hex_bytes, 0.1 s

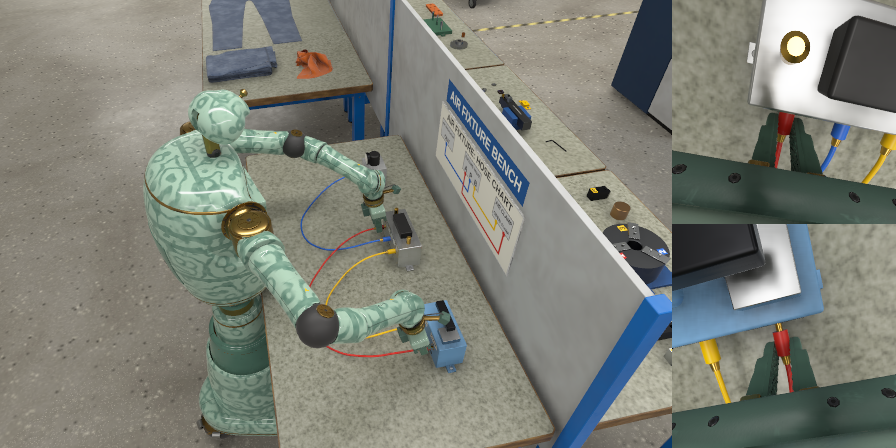R 203 1224 788, 28 96 5, 18 0 -98, 14. L 111 1226 1279, 14 99 2, 19 -1 -98, 14. Base. Camera 1281, -2 69 73, 100 3 0

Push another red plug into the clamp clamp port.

81A80780981981D7F3FFF82780180A800800800FFF800800800
